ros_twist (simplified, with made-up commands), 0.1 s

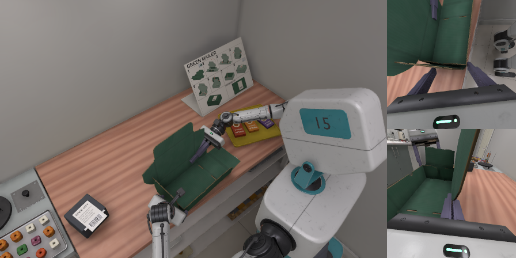R 542 26 51, 2 94 -34, 100 -3 -2, 2. L 427 247 67, 31 -44 -84, -94 -24 -23, 100. Base. Camera 2 571 1108, 47 -48 -74, -72 -69 0

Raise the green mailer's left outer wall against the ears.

right_twist: {linear: {x: -0.001, y: -0.008, z: 0.002}, angular: {x: 0.00, y: 0.00, z: 0.00}}
right_gripper: {position: 0.000}
left_twist: {linear: {x: 0.000, y: -0.040, z: 0.035}, angular: {x: 0.34, y: 0.00, z: 0.06}}
left_gripper: {position: 0.100}
cmd_vel: {linear: {x: 0.000, y: 0.000}, angular: {z: 0.00}}
